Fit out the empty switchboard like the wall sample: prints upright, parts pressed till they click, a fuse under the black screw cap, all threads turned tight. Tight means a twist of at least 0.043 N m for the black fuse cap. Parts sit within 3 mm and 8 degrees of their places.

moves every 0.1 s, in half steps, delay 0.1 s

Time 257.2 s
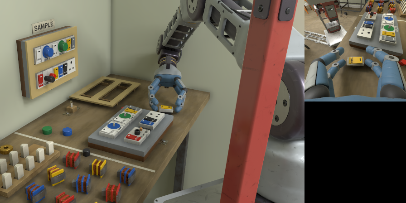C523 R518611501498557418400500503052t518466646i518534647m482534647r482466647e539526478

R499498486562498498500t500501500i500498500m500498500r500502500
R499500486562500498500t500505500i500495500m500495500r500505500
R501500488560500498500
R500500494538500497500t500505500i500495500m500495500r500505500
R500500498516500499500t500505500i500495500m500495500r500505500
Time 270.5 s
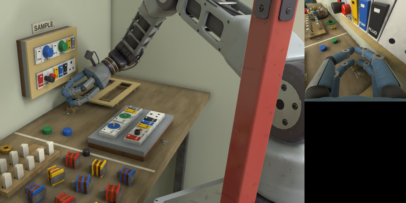C523 R441607499431547445438500578000t518492647i518506647m482511647r482491647e519519468

Rt500503498i500494497m500495498r500505498
hold
Rt500505498i500492497m500494498r500506498
Ri500493498m500494498r500506498
hold
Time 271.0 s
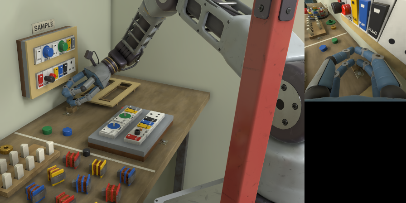C523 R441607499431547445438500578000t518493647i518505647m482510647r482491647e519519468

R500496500
R500490500
R500484500t500504498i500494497
R500484500
R502486502
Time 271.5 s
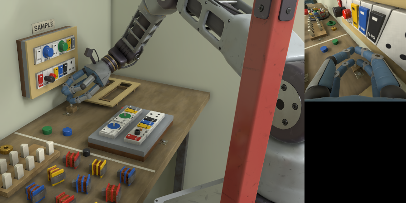C523 R441605499431547445438500578000t518493647i518505647m482510647r482491647e519518468

R508488505
R521488517t500504498
R536486522i500495498
R552486504498504502500t500503498
R564484475498508506500
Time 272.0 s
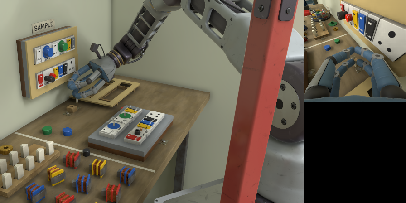C523 R447601502431547445438500578000t518493647i518505647m482510647r482491647e521516468

R574482441499514508500
R576482414499518508500
R575482400498520506500
R575484398498518504500i500496498
R577484398498518502500
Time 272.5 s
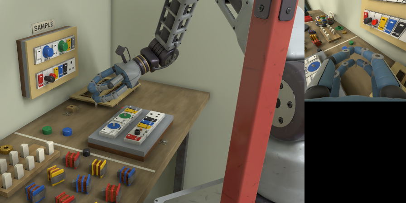C523 R465597485420541456451497587000t518492646i518505647m482510647r482491647e533495463

R575484398498518500500
R573484399498518496500i500496498
R573484399500518494500
R573484399499518492500
R569484403499516492500
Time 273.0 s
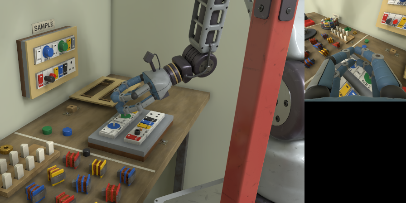C523 R485593459414543471467498594000t518492646i518505647m482510647r482491647e545477452

R552492420497512492500
R534502441498508494500t500503499
R514512469
R501514488500500498500t500502498
R496510498
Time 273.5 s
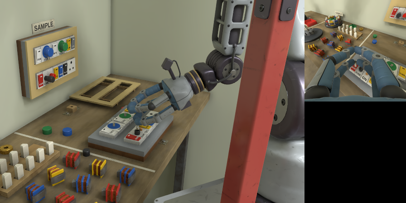C523 R495592444414546478475500597000t518492647i518505647m482510647r482491647e551469446

hold
Rt500503499i500497498
hold
R500502502
R503502510
R505500518
R506500524
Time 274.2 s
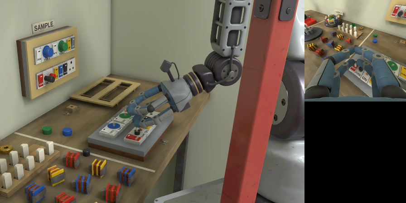C523 R495594445415547478475500597000t518492646i518505646m482510647r482491647e551470447

R506500524
R503502514
hold
hold
hold
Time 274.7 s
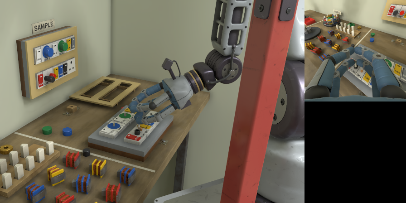C523 R496594449415547478475500597000t518492646i518505646m482510647r482491647e552471448

R498504502
R496506500
R494508500t500502499
R496508498
R496510498
R498508498
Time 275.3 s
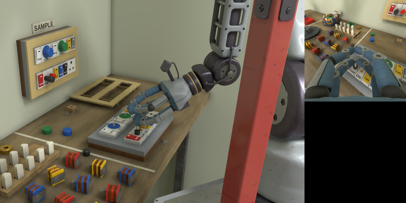C523 R495595449414547478475500597000t518492646i518505646m482510647r482491647e551472449

R498510500
R500510500
hold
hold
hold
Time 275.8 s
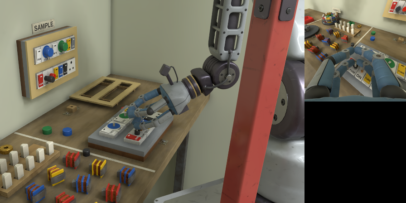C523 R495597449414547478475500597000t518492646i518505646m482510647r482491647e551474451

R500504500
R500510500
R500514500
R500512500i500497499
R500508500t500498500i500502500m500498499r500502499
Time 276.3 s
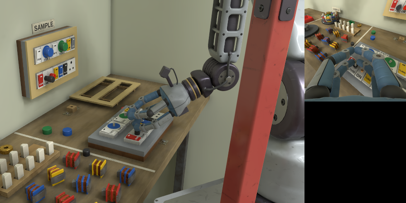C523 R495599449414547478475500597000t518492646i518505646m482510647r482491647e550476452

Rt500491501i500511501m500505500r500495500
Rt500487501i500516501m500509500r500490500
Rt500489500i500514501m500510500r500490500
Rt500495500i500508500m500506500
Ri500503500
